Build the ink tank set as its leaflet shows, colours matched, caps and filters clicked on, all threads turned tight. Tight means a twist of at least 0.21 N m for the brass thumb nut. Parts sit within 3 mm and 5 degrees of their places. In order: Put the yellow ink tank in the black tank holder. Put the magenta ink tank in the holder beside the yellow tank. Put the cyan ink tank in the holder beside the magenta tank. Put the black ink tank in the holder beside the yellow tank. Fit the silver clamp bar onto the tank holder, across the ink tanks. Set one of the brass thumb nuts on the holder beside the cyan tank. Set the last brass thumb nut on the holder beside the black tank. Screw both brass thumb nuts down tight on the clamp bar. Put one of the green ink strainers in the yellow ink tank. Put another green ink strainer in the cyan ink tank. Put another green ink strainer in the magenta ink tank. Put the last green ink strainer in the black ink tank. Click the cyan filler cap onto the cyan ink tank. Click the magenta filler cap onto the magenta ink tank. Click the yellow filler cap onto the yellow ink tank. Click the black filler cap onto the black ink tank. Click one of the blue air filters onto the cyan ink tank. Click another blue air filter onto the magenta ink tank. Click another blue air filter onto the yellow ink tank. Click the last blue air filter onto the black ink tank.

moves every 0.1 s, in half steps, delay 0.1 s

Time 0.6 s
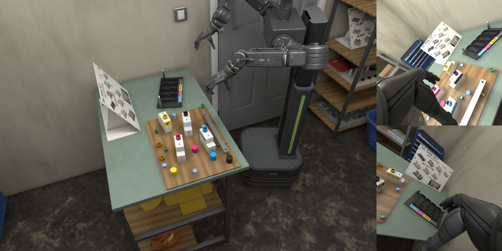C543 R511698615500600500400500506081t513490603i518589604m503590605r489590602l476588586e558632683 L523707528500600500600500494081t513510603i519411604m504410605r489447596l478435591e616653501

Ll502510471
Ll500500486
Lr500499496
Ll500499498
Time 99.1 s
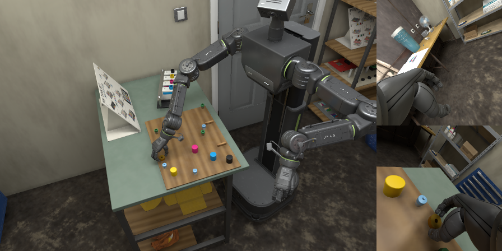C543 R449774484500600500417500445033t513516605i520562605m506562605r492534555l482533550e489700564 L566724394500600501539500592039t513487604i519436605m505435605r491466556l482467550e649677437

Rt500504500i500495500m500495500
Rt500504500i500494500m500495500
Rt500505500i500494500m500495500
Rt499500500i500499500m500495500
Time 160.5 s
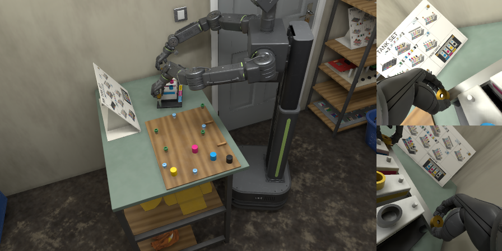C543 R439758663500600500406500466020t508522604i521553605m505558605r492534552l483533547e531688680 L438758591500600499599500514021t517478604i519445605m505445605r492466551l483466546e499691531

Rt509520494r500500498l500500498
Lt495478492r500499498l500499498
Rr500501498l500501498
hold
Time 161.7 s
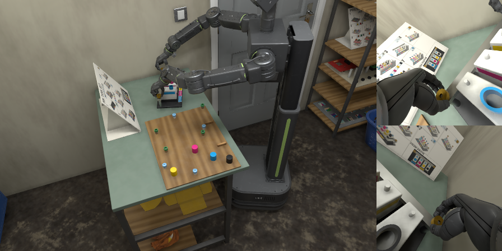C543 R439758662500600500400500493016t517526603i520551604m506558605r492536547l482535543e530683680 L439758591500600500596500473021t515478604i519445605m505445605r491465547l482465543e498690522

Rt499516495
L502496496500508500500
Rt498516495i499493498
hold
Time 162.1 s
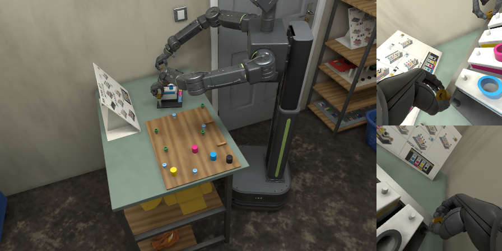C543 R439758662500600500400500495015t518526603i520549604m504557605r492536547l482535543e529682680 L439758591500600500592500461021t515478604i520445605m505445605r491464547l482465543e498690520

Rt497517494i499494498
L502496496500504500500
L502496496500522500500t493478492i499511497
L503498497500544500500e499496490
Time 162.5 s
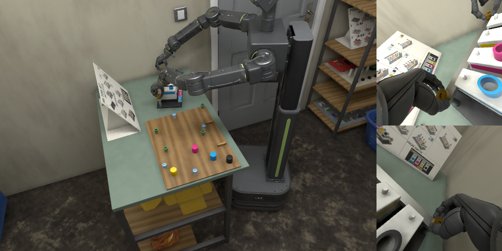C543 R439757661500600500400500495015t517526604i520549604m504557606r492536547l482535543e529682680 L439758591500600500592500460021t515478604i520445605m505445605r491464547l482465543e498690520

Rt496517494i499495498 L503498497498562501500
L502498496498570501500
L502496496501562502500
Rt495517494i499496499 L502496496501548502500
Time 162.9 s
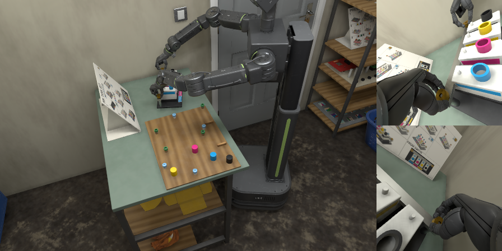C543 R439757661500600500400500495014t517526604i520548604m504557606r492536547l482535543e529682680 L439758591500600499576499435021t514478604i521445605m505444605r491464547l482465543e498690518

L502496496501530502500
hold
Lt493479492
Rt494516494
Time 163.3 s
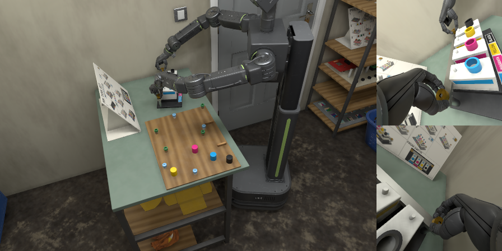C543 R439757661500600500400500495015t516526604i520549604m504558606r492536547l482535543e529682680 L439758591500600500564500423021t514478604i521445605m505444605r491464547l482465543e499691518

hold
hold
Rt493516494 L502498496497524500500
L502498496497546500500
L502496496500554500500
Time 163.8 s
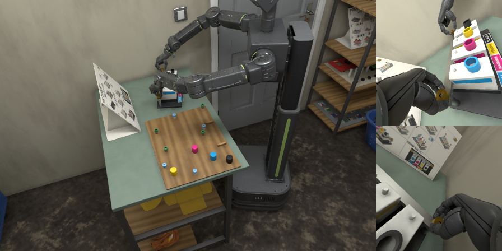C543 R439757661500600499400500495015t515526604i520548604m504558606r492536547l482535543e529682680 L439758591500600500560500420021t514478604i521445605m505444605r491464547l482465543e499692518

L502496496500546500500
Rt492516494i499497499m500482492 L503498497501530502500
hold
L503498497500508500500t492480493i498512496
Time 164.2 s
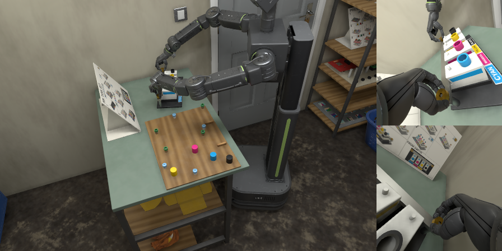C543 R439757661500600500400500495015t515526604i520548604m504557606r492536547l482535543e529682680 L439758591500600500541500409021t514477604i521445605m505444605r491464547l482465543e499695520

hold
Rt491517493
hold
Lt496485496i498509498m500510497
L500496497t497495499i499503499m500503499
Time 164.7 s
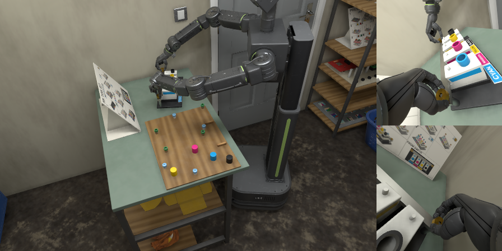C543 R439757661500600500400500495015t514526604i520548604m505557606r492536547l482535543e529682680 L439758591500600500539500408021t514477604i521445605m505444606r491464547l482465543e499696520

Lt500501500i500499500m500499500
Lt499501500
L502498499500494500500t499502500i500499500m500499500
L503498500498466501500t499502500i500499500m500498500
L503498500498432501500t499506499i500495499m500495499r500501501l500501501e492458484
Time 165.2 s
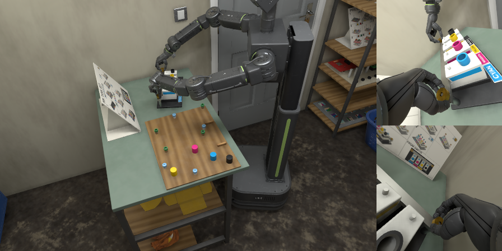C543 R439757661500600500400500496015t514526604i519548604m505557606r492536547l482535543e529682680 L438757591500600500539500408026t514479605i521441606m505441606r491464547l482465543e499696520

L506498501498404501500t499509500i499490499m500490499r500501504
L505498503501390502500i499490499m500493499r500501503l500502504
L507498505503382500500i499495500r500502503l500501503
Ri500498499 L504496505504378502500i499500500r500501504l501501505e496488545
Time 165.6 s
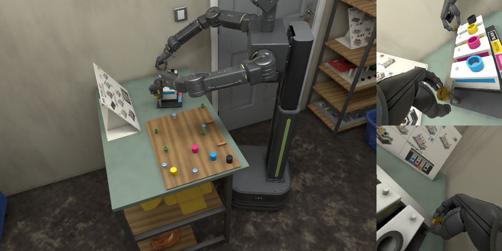C543 R439757661500600500400500496015t514526604i519548604m505557606r492536547l482535543e529682680 L439758590500600498572498431042t513487604i521432605m505433605r491465550l481466544e498689518

L502496506503376503500
L501496504501374504500r500499503l501500503
L501496504500374503500r500500502e509516599
L503496503498376501500l500500501
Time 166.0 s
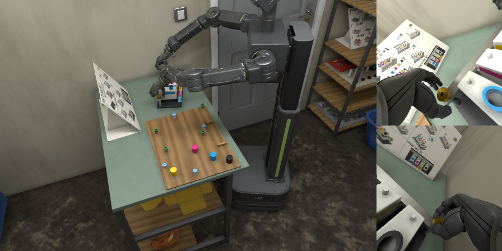C543 R439757661500600500400500496015t514526604i520548604m505557606r492536547l482535543e529683680 L439758590501600500599499488044t513489605i520432605m505433605r492466554l482467549e498688525

L505498503498404501500
L508498504498438501500
Ri500499500m500481492
hold
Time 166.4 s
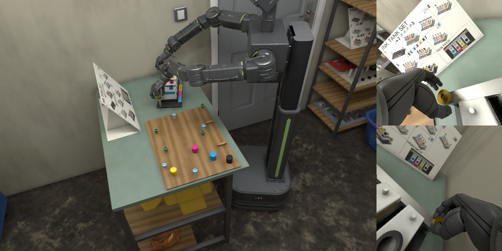C543 R439757661500600500400500496015t514526604i520548604m505557606r492536547l482535543e529683680 L438757591500600501591500541044t513489605i520432605m505433605r492466555l482467550e500690538

hold
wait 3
L503498503
L501498504
hold
